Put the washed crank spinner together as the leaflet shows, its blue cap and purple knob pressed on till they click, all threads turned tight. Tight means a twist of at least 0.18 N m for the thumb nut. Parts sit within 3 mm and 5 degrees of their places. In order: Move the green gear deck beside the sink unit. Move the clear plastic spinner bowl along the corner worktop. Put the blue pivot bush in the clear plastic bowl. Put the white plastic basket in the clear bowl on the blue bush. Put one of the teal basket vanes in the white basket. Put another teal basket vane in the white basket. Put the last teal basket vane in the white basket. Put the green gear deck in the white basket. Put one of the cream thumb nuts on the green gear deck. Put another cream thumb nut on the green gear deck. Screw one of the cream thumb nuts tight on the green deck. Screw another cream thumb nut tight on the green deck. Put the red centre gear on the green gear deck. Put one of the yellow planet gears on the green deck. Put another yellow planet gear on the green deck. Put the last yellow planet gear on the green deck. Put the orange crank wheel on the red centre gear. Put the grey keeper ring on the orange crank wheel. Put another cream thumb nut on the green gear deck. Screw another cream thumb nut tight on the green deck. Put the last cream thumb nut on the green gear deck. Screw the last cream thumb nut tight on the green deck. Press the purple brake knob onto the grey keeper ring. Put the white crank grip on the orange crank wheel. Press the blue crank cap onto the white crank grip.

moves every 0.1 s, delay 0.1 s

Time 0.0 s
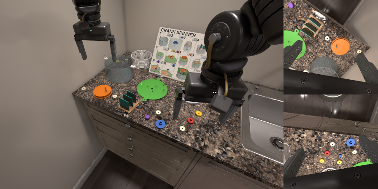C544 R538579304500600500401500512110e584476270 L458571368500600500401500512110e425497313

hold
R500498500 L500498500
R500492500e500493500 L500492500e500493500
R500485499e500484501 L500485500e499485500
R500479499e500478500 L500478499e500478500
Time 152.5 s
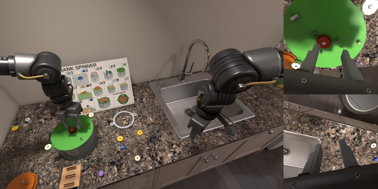C544 R552622317501600500430500429035e607530307 L426636333499599486599500489044e377543313

L566501506506533499500
L563516504505531498500
L556529504505528497500
L551538503504526496500e548524520
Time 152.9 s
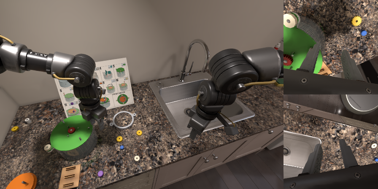C544 R551622317500600500430500429035e606530306 L451639335496600495584501445044e398541326

L547540503503524496500
L535536503503517497500
L522530502502510498500
L509517501501504499500
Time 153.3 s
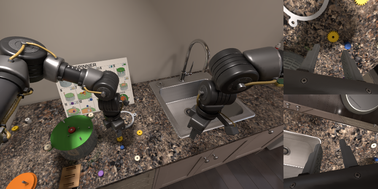C544 R551622317500600500430500429035e606530306 L469654336499600500564500423044e417552333

L501506500
hold
L499500500500500499500
hold
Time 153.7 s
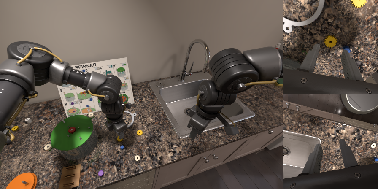C544 R552622317500600500430500429035e607530306 L471657337500600500562500421044e420555334

hold
L500510500
L499521500
L499526500
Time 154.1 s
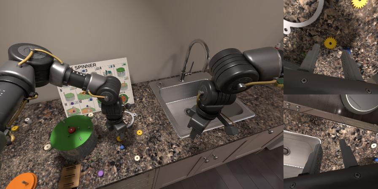C544 R551622317500600500430500429035e606530306 L471660337500600500562500421044e419557334

L500525500
L500521500
L500515500
L500507500
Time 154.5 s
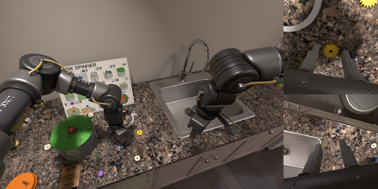C544 R551622317500600500430500429035e607530306 L471670337500600500562500421044e421565333

hold
hold
L500500499500500500460
L500500500500500500460
L500500500500500500460
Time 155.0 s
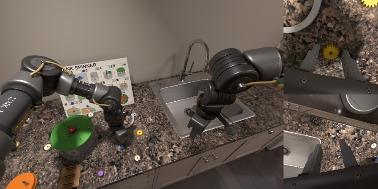C544 R551622317500600500430500429035e607530306 L471671337500600500562500421044e421566333

L500500500500500500467
hold
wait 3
L494488498500498500500
L486473497500496500500
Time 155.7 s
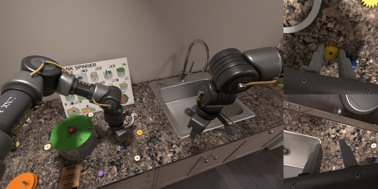C544 R551622317500600500430500429035e607530306 L471671337500600500562500421028e421566333

L475459495500494500500e471467496
L465451492500492500500e462461490
L459447492500490500500e454458484
L456449491499489500500
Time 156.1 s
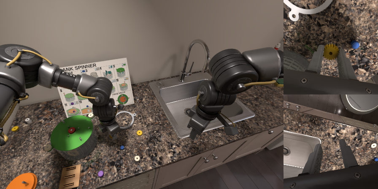C544 R551622317500600500430500429035e606530306 L461656335500600501568500427028e409554331

L450457490499487501500
L443467488499485501500
L438482487499484500500
L437494487500484500500e444500458
